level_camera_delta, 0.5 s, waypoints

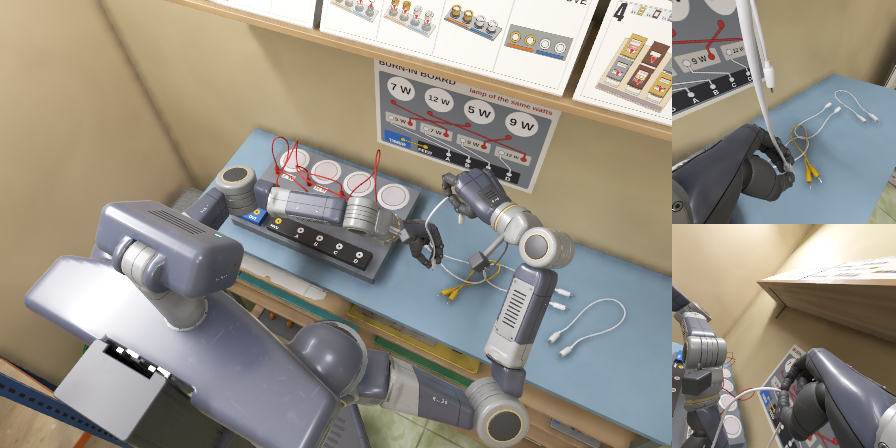R 143 845 608, -34 76 55, -40 -64 65, 0, tips 17 39 107, 19 52 108, 7 45 62, -10 43 56, -22 42 51. L 121 1083 593, 29 88 -38, -77 -3 -64, 5, tips 15 -37 124, 24 -57 126, 6 -56 125, -10 -40 61, -21 -40 55. Base. Camera 1202, -8 83 55, 100 9 0

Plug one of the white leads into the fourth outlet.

R481524489496501506500t501508495i501492495m500499501r500500500l501499501 L462499496504500501495t502488495i498508497m500506497r500499497l500499497 B500500500
